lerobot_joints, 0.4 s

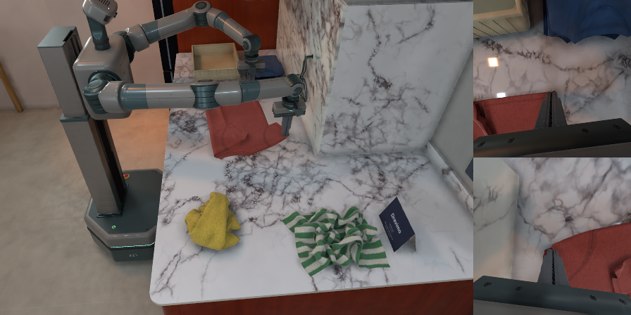R joints 100 20 -114 40 -60 82 -78, 812 -242 16, -1 15 -99, -100 -8 0, 2. L joints 105 21 -109 79 106 -79 -32, 697 113 15, 0 0 -100, 100 8 0, 3. Torso joints 598. Base. Camera 516 -1456 959, 5 75 -66, 100 -7 -1
{"right_j1.pos": 100.3, "right_j2.pos": 19.6, "right_j3.pos": -113.7, "right_j4.pos": 40.4, "right_j5.pos": -59.7, "right_j6.pos": 82.3, "right_j7.pos": -77.7, "right_grip.pos": 1, "left_j1.pos": 104.9, "left_j2.pos": 20.8, "left_j3.pos": -109.4, "left_j4.pos": 78.5, "left_j5.pos": 106.4, "left_j6.pos": -79.5, "left_j7.pos": -31.7, "left_grip.pos": 2, "t1.pos": 598.4, "forward.pos": 0.0, "left.pos": 0.0, "turn_left.pos": 0.0}

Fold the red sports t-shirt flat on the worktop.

{"right_j1.pos": 104.1, "right_j2.pos": 22.5, "right_j3.pos": -113.8, "right_j4.pos": 47.6, "right_j5.pos": -60.8, "right_j6.pos": 81.1, "right_j7.pos": -73.4, "right_grip.pos": 0, "left_j1.pos": 106.8, "left_j2.pos": 22.3, "left_j3.pos": -109.7, "left_j4.pos": 83.9, "left_j5.pos": 103.1, "left_j6.pos": -77.0, "left_j7.pos": -27.5, "left_grip.pos": 0, "t1.pos": 598.4, "forward.pos": 0.0, "left.pos": 0.0, "turn_left.pos": 0.0}
